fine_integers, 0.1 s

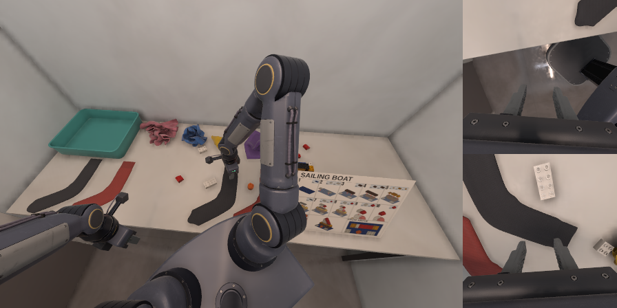R 369 -244 101, 0 0 -100, 98 -22 0, 46. L 293 198 201, 0 0 -100, -80 -60 0, 44. Base. Head -33 55. Camera 33 -39 811, 49 -31 -82, -54 -84 0
36868,-24402,10064,24493,19616,8,4588,29319,19828,20133,-28121,13968,15,4388,0,0,0,-5685,9543

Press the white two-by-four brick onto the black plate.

38898,-19712,8800,23889,20360,-2,4588,29328,19839,20120,-28120,13969,20,4388,-2,-5,4,-5673,9544
